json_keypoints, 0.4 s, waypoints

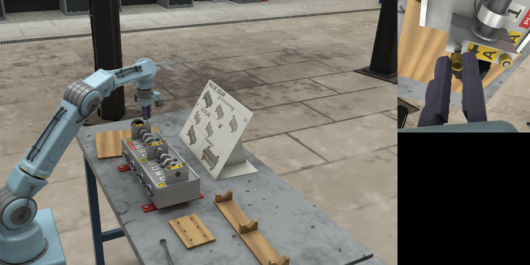R 601 269 201, 1 0 -100, -86 -51 0, 12. Base. Camera 83 -1295 922, 39 81 -43, 90 -43 1
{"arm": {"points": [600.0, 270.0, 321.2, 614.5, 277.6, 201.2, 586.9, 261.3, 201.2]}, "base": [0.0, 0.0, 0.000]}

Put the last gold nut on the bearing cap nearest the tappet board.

{"arm": {"points": [600.1, 270.0, 305.0, 609.3, 274.5, 185.0, 592.0, 264.4, 185.0]}}
